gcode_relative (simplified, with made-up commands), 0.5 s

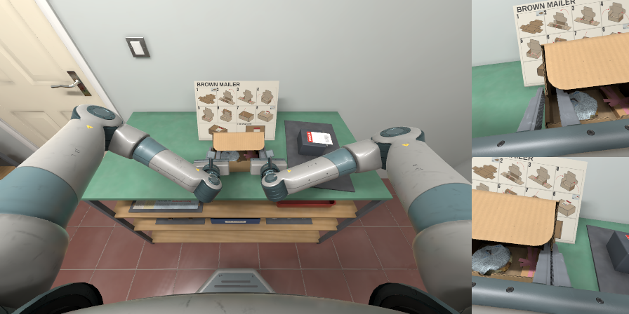R 641 -117 110, 93 1 -36, 1 -100 -1, 2. L 638 93 110, 94 3 -35, 3 -100 1, 24. Base. Head 0 50. Camera 133 0 666, 64 0 -77, 0 -100 0

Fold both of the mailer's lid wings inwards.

T1 G91 G1 X-0.1 Y0.3 Z0.1 A0.0 B0.0 C0.0 S0.3
T2 G91 G1 X-68.3 Y-2.6 Z23.9 A2.5 B8.1 C3.5 S23.9
